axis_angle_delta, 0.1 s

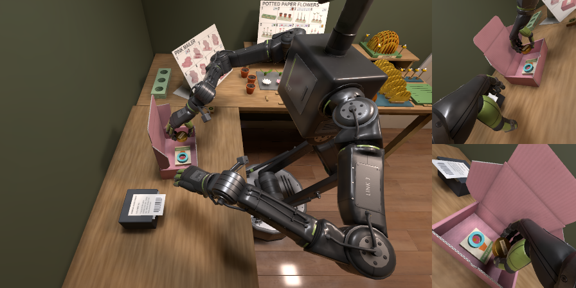R 527 -29 885, 2 -1 -100, 99 13 2, 45, tips 15 16 124, 22 75 126, 4 76 125, -12 69 121, -27 72 110. L 487 233 924, 11 -12 -99, -69 71 -16, 77, tips 15 -1 124, 21 -93 125, 4 -93 125, -13 -93 122, -27 -94 107. Base. Camera 476 556 1533, -11 -63 -77, -99 14 2

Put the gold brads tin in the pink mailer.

right position: 0.6 0.0 -4.8; rotation: 0.62 -0.73 0.27 0.4; gripper: 3.0; thumb: 0.1 1.3 -0.2; index: -0.1 -0.8 -0.1; middle: 0.0 -0.5 -0.1; little: 0.0 0.0 0.0
left position: 0.0 -0.1 0.0; rotation: 0.99 -0.09 -0.14 0.1; gripper: 7.7; thumb: 0.0 0.0 0.0; index: 0.0 0.0 0.0; middle: 0.0 0.0 0.0; ring: 0.0 0.0 0.0; little: 0.0 0.0 0.0
base: 0.0 0.0 0.0
